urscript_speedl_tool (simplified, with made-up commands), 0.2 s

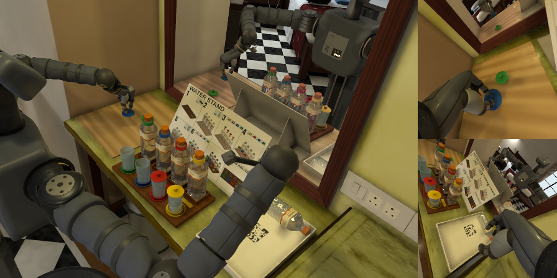R 178 654 626, 0 100 0, 18 0 98, 24, tips 15 20 124, 15 74 126, 6 44 74, -10 40 66, -22 39 60. L -282 870 1283, 0 100 1, -42 1 -91, 3, tips 15 -33 125, 16 -58 126, 7 -44 66, -10 -41 59, -21 -40 54. Base. Camera 966, 5 62 79, 100 -7 0

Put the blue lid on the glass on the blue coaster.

right: speedl(in_tool([0.000, 0.000, 0.000, 0.00, 0.00, 0.00]), a=5)
right: rq_move(192)
right: set_thumb([0.000, 0.000, 0.000])
right: set_index([0.000, 0.000, 0.000])
right: set_middle([0.000, 0.000, 0.000])
right: set_ring([0.000, 0.000, 0.000])
right: set_little([0.000, 0.000, 0.000])
left: speedl(in_tool([0.088, 0.192, -0.102, 0.00, -0.04, 0.67]), a=5)
left: rq_move(255)
left: set_thumb([0.000, 0.000, 0.000])
left: set_index([0.000, 0.000, 0.000])
left: set_middle([0.000, 0.000, 0.000])
left: set_ring([0.000, 0.000, 0.000])
left: set_little([0.000, 0.000, 0.000])
set_base([0.000, 0.000, 0.00])
